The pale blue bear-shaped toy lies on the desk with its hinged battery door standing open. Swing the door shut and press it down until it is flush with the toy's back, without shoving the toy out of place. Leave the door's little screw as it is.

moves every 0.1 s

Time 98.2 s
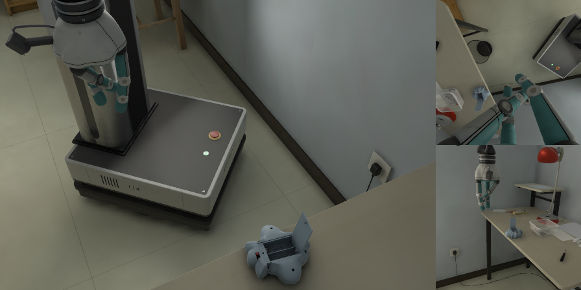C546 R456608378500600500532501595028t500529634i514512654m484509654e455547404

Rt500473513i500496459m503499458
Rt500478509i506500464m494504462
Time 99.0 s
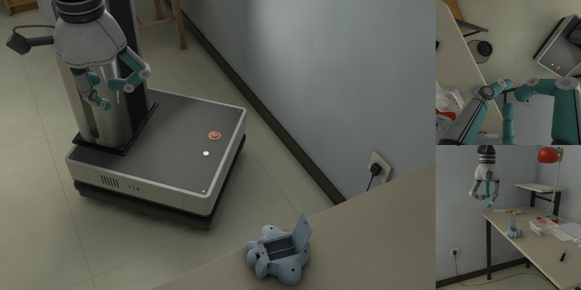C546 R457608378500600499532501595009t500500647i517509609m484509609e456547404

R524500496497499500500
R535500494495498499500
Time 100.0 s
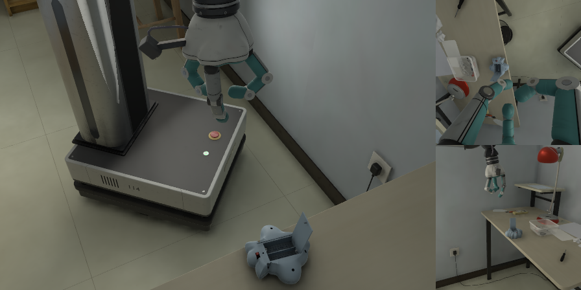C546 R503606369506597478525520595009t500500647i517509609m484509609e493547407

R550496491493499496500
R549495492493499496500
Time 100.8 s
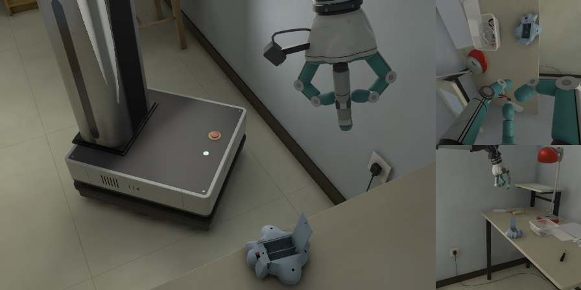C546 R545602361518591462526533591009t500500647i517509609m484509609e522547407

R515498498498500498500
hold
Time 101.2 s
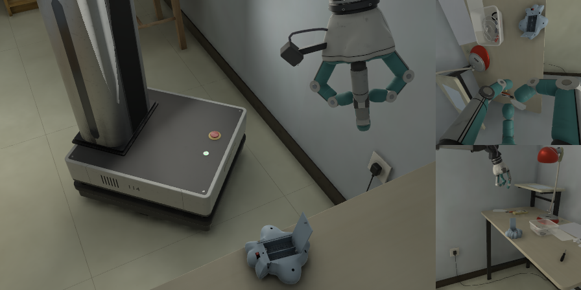C546 R549602361520590461527534590009t500500647i517509609m484509609e525547407

R500501500
R500506500e500506500
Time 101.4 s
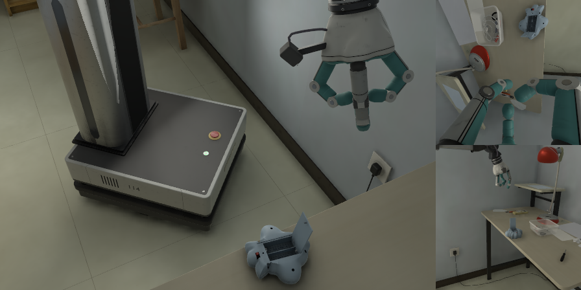C546 R549602360520590461527534590009t500500647i517509609m484509609e524547407

R500511500e500511500
R500517500e500517499
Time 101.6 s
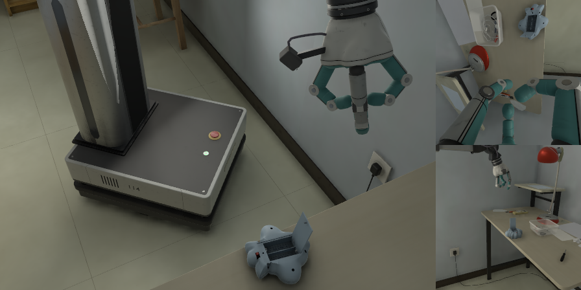C546 R549604361520590461526534590009t500500647i517509609m484509609e524549407

R500522500e500520499
R500526500e501523497
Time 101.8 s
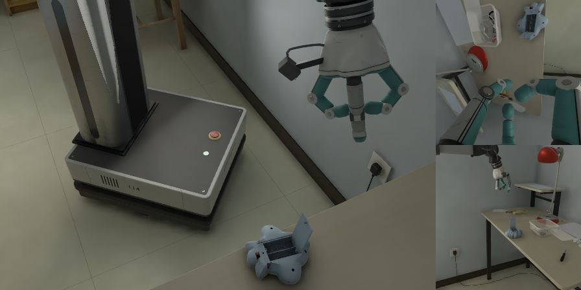C546 R549609361520590461526534590009t500500647i517509609m484509609e525553407

R500530500e502522496
R500528500e501522497
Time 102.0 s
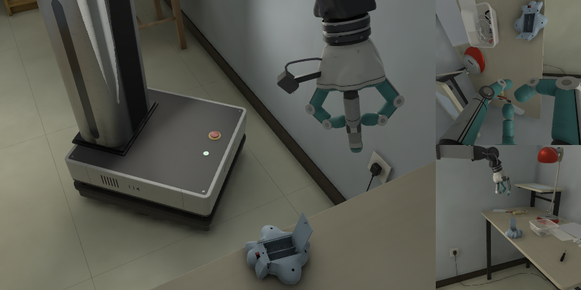C546 R549614361519591462526533591009t500500647i517509609m484509609e525559407

R500527500e501522498
R500526500e500522500
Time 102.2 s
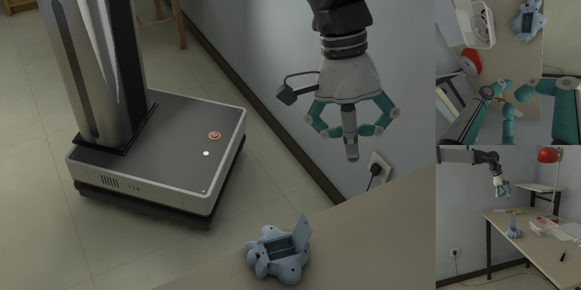C546 R549619361519591462526532591009t500500647i517509609m484509609e525564407

R500528500e501522498
R500528500e501522499
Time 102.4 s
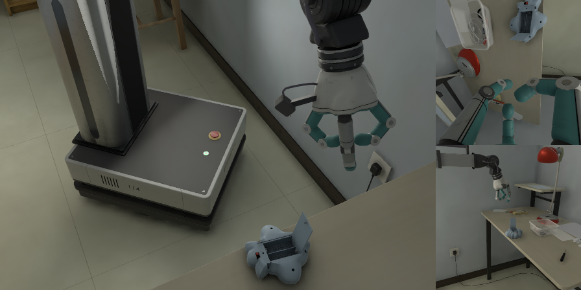C546 R549624361519591462526532591009t500500647i517509609m484509609e525569407

R500527500e500522499
R500526500e500522500
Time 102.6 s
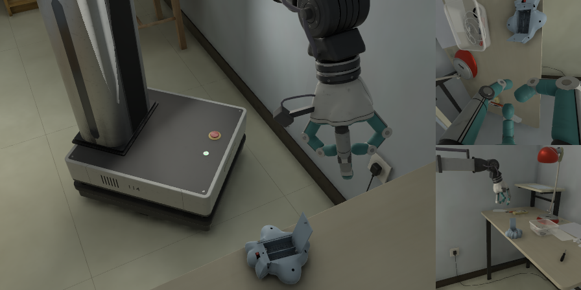C546 R549628361519591462526532591009t500500647i517509609m484509609e525574407

R500527500e500522499
R500528500e501522499
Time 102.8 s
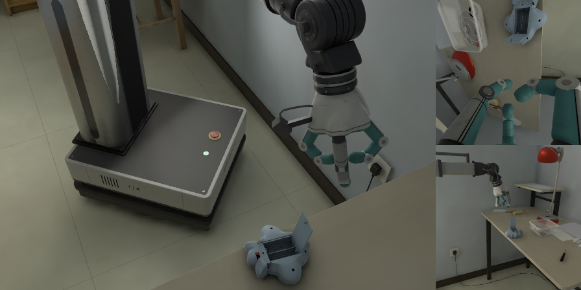C546 R549634361519591462526533591009t500500647i517509609m484509609e525579407

R500527500e500522499
R500527500e500522499
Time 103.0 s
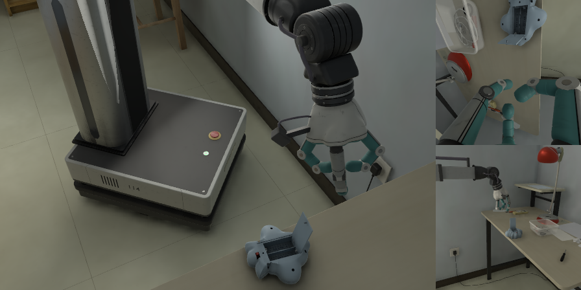C546 R549639360519591462526532591009t500500647i517509609m484509609e525584407

R500527500e500522500
R500527500e500522499
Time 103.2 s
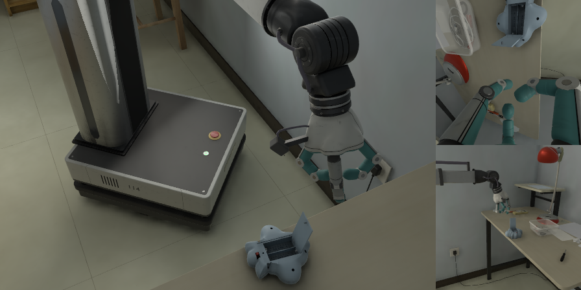C546 R549644360519591462526532591009t500500647i517509609m484509609e525589407

R500524500e500522501
R500520500e498521503
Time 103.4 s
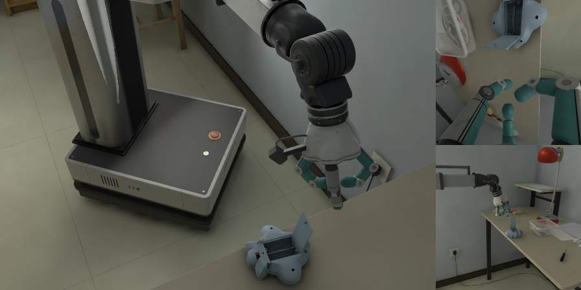C546 R549649360519590462526533591009t500500647i517509609m484509609e525594407

R500513500e499514502
R500505500e500506500
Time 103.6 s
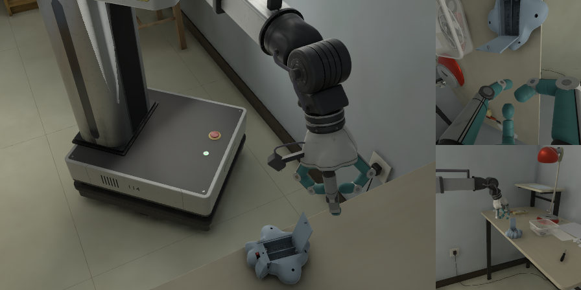C546 R549652360520590461526534590009t500500647i517509609m484509609e524597407

hold
hold
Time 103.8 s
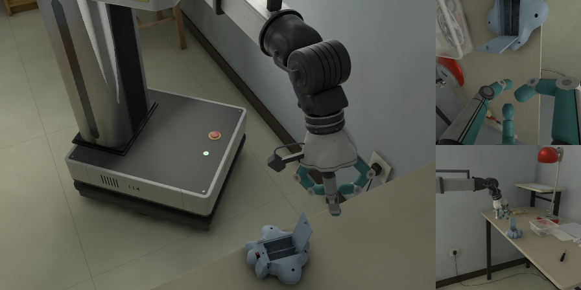C546 R549652360520590461526534590009t500500647i517509609m484509609e524597407

R495500498
R491500495500501500500
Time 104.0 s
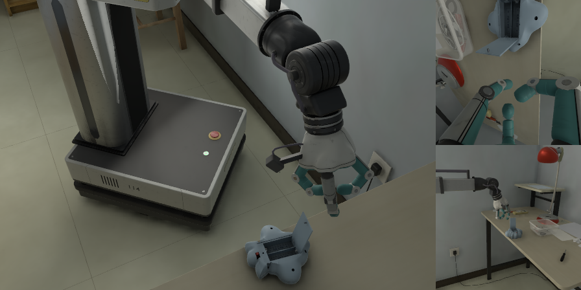C546 R547652360520590461527534590009t500500647i517509609m484509609e524597407

R486500490500503500500
R483500486500503500500
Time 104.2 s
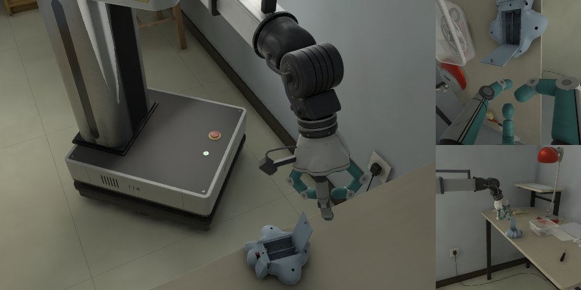C546 R544652357519590460529534590009t500500647i517509609m484509609e522597406

R481500485500503500500
R481500486500503500500
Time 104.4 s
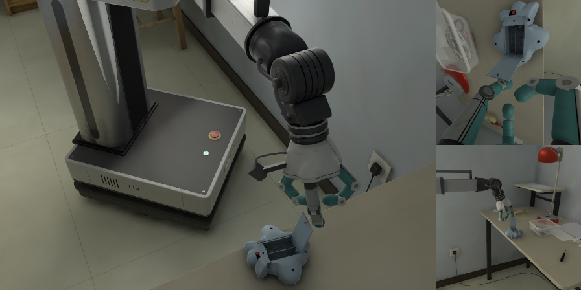C546 R540652354518590460531534589009t500500647i517509609m484509609e519597403

R481500489500503500500
R479500491500503500500
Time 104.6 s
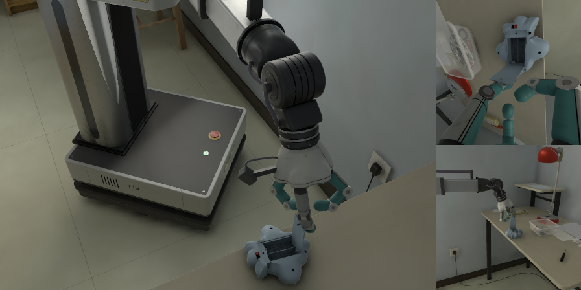C546 R536653352517590460533533588009t500500647i517509609m484509609e516597401

R478502493502503501500
R478504493504504502500
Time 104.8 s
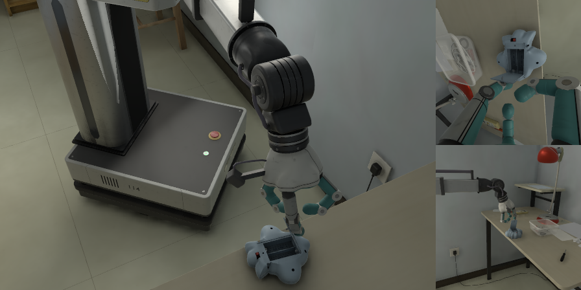C546 R531653350515591461534532588009t500500647i517509609m484509609e512597399

R479506492506504503500
R480507493509503504500
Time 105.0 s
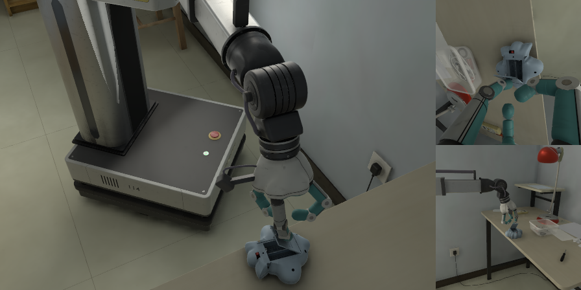C546 R526654349512593466536528589009t500500647i517509609m484509609e510597395

R484507494510502504500
R488506495509502503500
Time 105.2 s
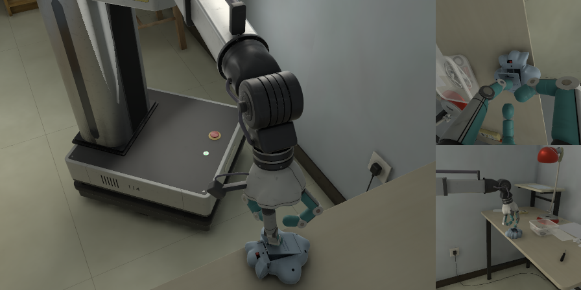C546 R523656348509596472537523590009t500500647i517509609m484509609e508597390

R494503498505501502500
hold
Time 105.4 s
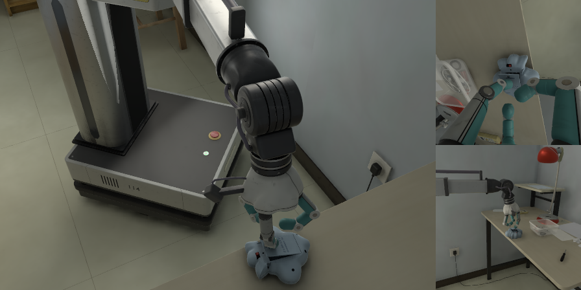C546 R522657347508596475537520590009t500500647i517509609m484509609e508597387

hold
hold
R500501500
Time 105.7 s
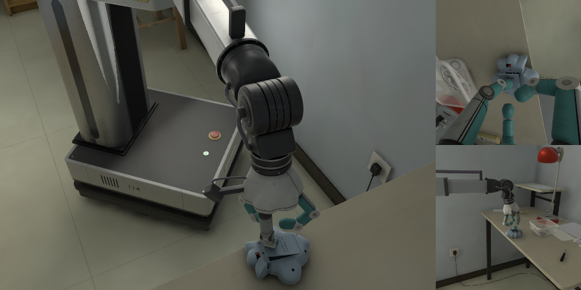C546 R522657348508596475537520591009t500500647i517509609m484509609e508597387

R500505500e500505499
R500510500e500510499
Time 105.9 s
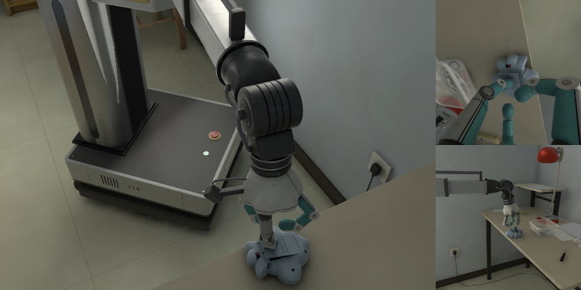C546 R522658348508596475537520591009t500500647i517509609m484509609e508598387

R500513500e500513499
R500510500e500510499
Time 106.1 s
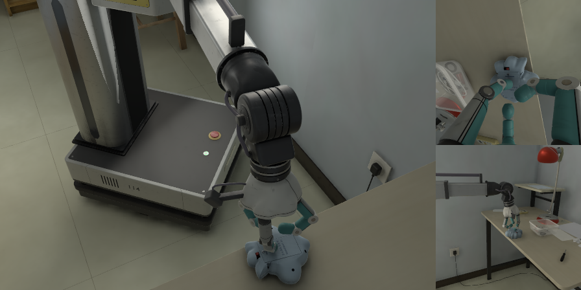C546 R522661347508596474537521590010t500501646i517509609m484509609e508601387

hold
R501502500501500500500
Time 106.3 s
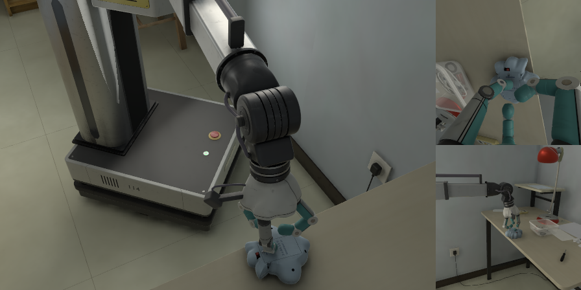C546 R521661347508596474537521590010t500501645i517509609m484509609e508602387

hold
Rt500498502
hold
R501500501
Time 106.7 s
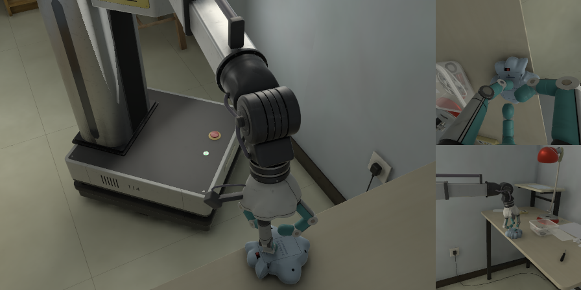C546 R521661347508596474537521590010t500501645i517509609m484509609e508602387

R501495501e500493500
R500487501t500498502e500485500
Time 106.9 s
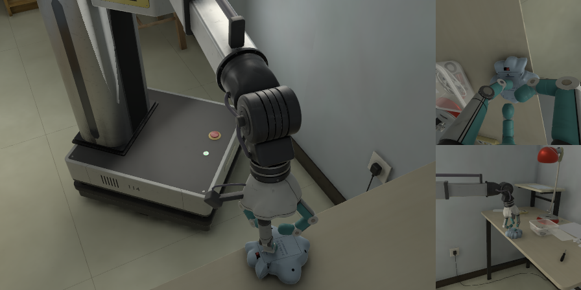C546 R522660348508596475537520591009t500500647i517509609m484509609e508601387

R500477500e499480501
R500471500t500501500e499477502
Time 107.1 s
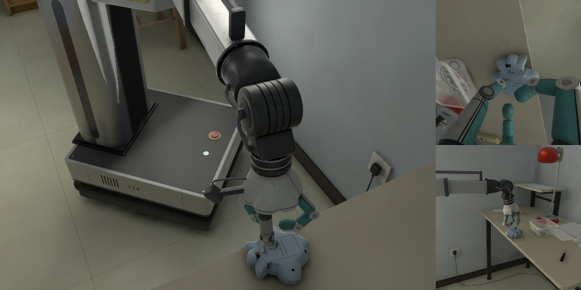C546 R522656348508596475537520591010t500499648i517509609m484509609e508597387

R500471500t500501499e499477502
R500471500e499478501
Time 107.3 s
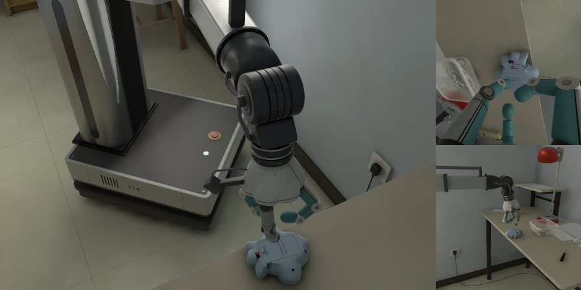C546 R522652348509596474537521590009t500500647i517509609m484509609e508591388

R500472500e500478500
R500472500e500478500
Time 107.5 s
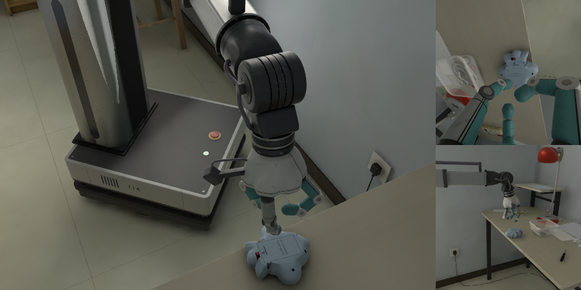C546 R522646348509596474537521590009t500500647i517509609m484509609e508586388

R500472500e500478500
R500473500e500478500
